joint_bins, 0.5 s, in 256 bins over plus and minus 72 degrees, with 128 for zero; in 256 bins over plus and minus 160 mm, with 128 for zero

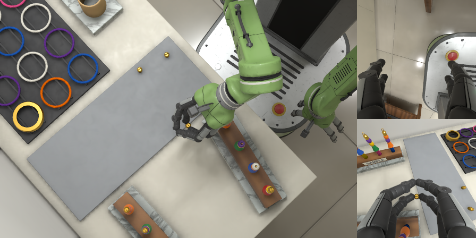R joints -44 -26 58 94 90 135 -88, 452 -52 906, 57 -29 -77, -45 -89 0, 0, tips 18 -7 146, 18 6 146, -18 12 147, -18 -12 147. L joints -9 -26 6 58 150 50 -81, 139 240 393, -2 20 -98, 0 -98 -20, 126, tips 18 74 147, 18 -74 147, -18 -74 147, -18 74 147. Torso joints 636. Base. Camera 589 38 2146, -11 -9 -99, -59 81 0

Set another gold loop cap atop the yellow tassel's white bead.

102 157 139 85 102 152 127 0 128 128 128 128 128 128 128 128 128 128 128 128 128 128 128 128 128 128 128 255 128 128 128 128 128 128 128 128 128 128 128 128 128 128 128 128
